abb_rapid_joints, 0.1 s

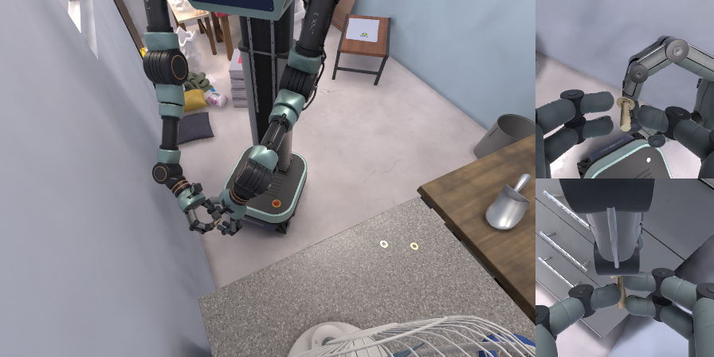R joints 22 -9 27 88 -51 -69, 524 59 734, 40 86 -32, 85 -21 49, 2, tips 0 -12 129, 12 7 130, -12 8 130. L joints 4 -9 81 21 -65 64, 512 68 755, 33 -46 -83, -39 -86 32, 18, tips 0 19 129, 12 -17 130, -12 -17 130. Torso joints 773. Camera 728 348 1455, -50 -23 -84, -36 93 -4
T_ROB_R: MoveAbsJ [21.5,-8.9,27.0,87.6,-51.4,-68.9], vmax, fine, tool0;
T_ROB_R: g_MoveTo 1.6;
T_ROB_R: Set_thumb [0.0,-11.6,129.3];
T_ROB_R: Set_index [11.5,6.6,130.2];
T_ROB_R: Set_middle [-11.5,7.5,130.2];
T_ROB_L: MoveAbsJ [4.0,-8.9,80.6,20.7,-65.5,63.9], vmax, fine, tool0;
T_ROB_L: g_MoveTo 18.3;
T_ROB_L: Set_thumb [0.0,18.7,129.5];
T_ROB_L: Set_index [11.5,-16.6,130.4];
T_ROB_L: Set_middle [-11.5,-16.7,130.4];
Set_torso [772.6];

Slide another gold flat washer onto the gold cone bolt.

T_ROB_R: MoveAbsJ [21.5,-8.9,27.1,87.5,-51.4,-68.8], vmax, fine, tool0;
T_ROB_R: g_MoveTo 0.0;
T_ROB_R: Set_thumb [0.0,-3.7,123.9];
T_ROB_R: Set_index [11.5,0.4,126.2];
T_ROB_R: Set_middle [-11.5,-0.4,125.9];
T_ROB_L: g_MoveTo 24.0;
T_ROB_L: Set_thumb [0.0,20.2,129.9];
T_ROB_L: Set_index [11.5,-20.5,130.1];
T_ROB_L: Set_middle [-11.5,-20.5,130.1];
